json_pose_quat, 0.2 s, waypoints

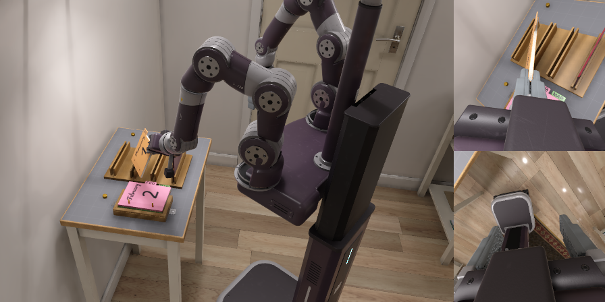R 350 -220 217, 0 0 -100, 0 -100 0, 94. L 436 248 192, 77 -11 -63, -49 -74 -47, 6. Base. Camera -404 932 1018, 49 -63 -61, -76 -65 5
{"right": {"position": [0.350, -0.220, 0.217], "rotation": [0.000, -1.000, 0.000, 0.001], "gripper": 0.094}, "left": {"position": [0.436, 0.248, 0.192], "rotation": [0.106, -0.832, 0.348, -0.418], "gripper": 0.006}, "base": [0.000, 0.000, 0.000]}

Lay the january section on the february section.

{"right": {"position": [0.349, -0.220, 0.217], "rotation": [0.001, -1.000, 0.000, 0.000]}, "left": {"position": [0.428, 0.248, 0.190], "rotation": [0.190, -0.837, 0.327, -0.396], "gripper": 0.000}}
